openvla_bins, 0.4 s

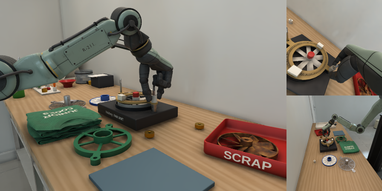R 38 -1 701, 2 97 24, 76 -17 62, 13, tips 20 34 149, 20 79 150, 8 53 78, -14 51 69. Base. Camera 269, -2 -97 -24

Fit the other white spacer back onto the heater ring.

127 88 121 128 128 128 38 128 128 128 128 128 128 128 128 133 128 127 133 128 128 128
